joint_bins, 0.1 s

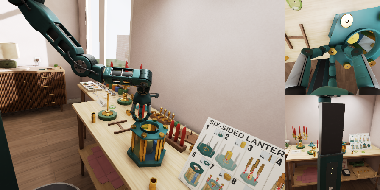R joints 51 36 55 40 -93 88, 439 -339 172, 0 0 -100, -74 -67 1, 20, tips 0 -18 152, 16 9 152, -16 9 152. Torso joints 832. Base. Camera -92 -797 544, 72 62 -33, 67 -73 9

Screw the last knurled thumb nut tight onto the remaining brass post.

127 120 143 124 144 157 0 128 131 126 124 126 125 131 126 125 128 128 128 128
